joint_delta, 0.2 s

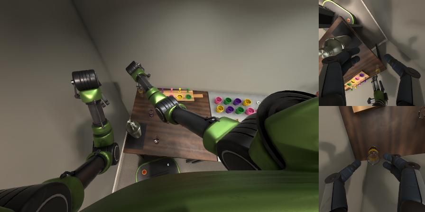R joints -19 42 53 -28 -66 -133, 738 -42 152, 0 0 -100, -92 39 0, 51, tips 0 -35 146, 12 33 147, -12 33 147. L joints -8 19 125 -22 -107 -160, 536 200 322, 0 0 -100, 90 43 0, 56, tips 0 37 146, 12 -35 146, -12 -35 146. Torso joints 716. Base. Head -15 60. Camera 100 -17 884, 48 -13 -87, -27 -96 0

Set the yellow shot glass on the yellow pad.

R491513470504521493501t500500500i500500500m500501500 L500500500500500500501t500500499i500499500m500499500
